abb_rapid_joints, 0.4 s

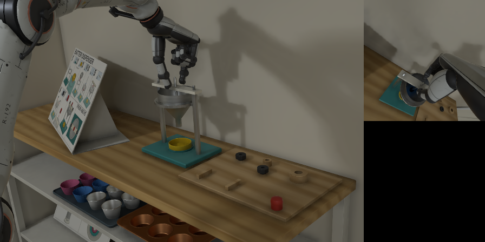R joints -46 28 66 -36 62 16, 607 510 228, 0 0 -100, 94 35 0, 19, tips 21 38 177, 21 92 179, 9 64 90, -14 60 80, -31 59 73. Torso joints 490. Camera 171 -675 539, 33 88 -33, 92 -37 -8
MoveAbsJ [-45.9,28.3,66.1,-35.8,61.7,16.1], vmax, fine, tool0;
g_MoveTo 18.8;
Set_thumb [21.1,37.5,176.7];
Set_index [21.3,91.7,178.6];
Set_middle [8.9,63.6,89.5];
Set_ring [-13.8,59.7,80.4];
Set_little [-31.1,58.9,72.6];
Set_torso [489.9];

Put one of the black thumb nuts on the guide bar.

MoveAbsJ [-46.0,29.0,60.1,-36.6,68.0,12.0], vmax, fine, tool0;
g_MoveTo 25.2;
Set_thumb [21.1,33.5,176.7];
Set_index [20.7,99.5,177.9];
Set_middle [8.9,59.9,102.6];
Set_ring [-13.8,58.1,90.1];
Set_little [-30.8,56.8,80.4];
